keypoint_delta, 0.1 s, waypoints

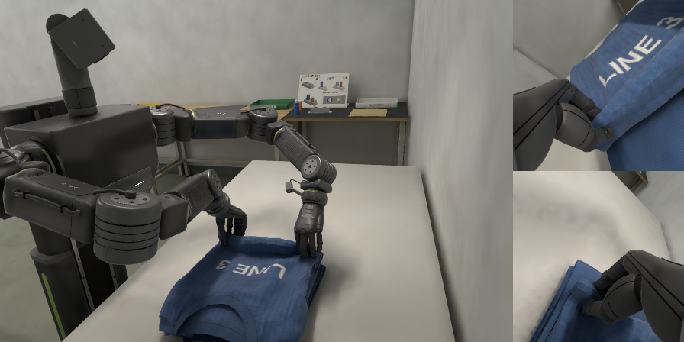R -109 490 836, -3 100 -7, 54 7 84, 5, tips 13 24 105, 18 41 105, 4 42 107, -11 39 103, -23 39 91. L 78 490 745, -3 100 -7, 39 8 92, 3, tips 15 -27 104, 18 -43 106, 6 -43 106, -11 -40 103, -24 -40 92. Base. Camera 583, -3 34 94, 100 8 0

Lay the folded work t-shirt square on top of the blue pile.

R503507508502500504498500497t504538482i497481490m500489493r501495498l500501500 L503507508498500496502501504t502466483i498521489m498511494r500500499l500499500 B500500500
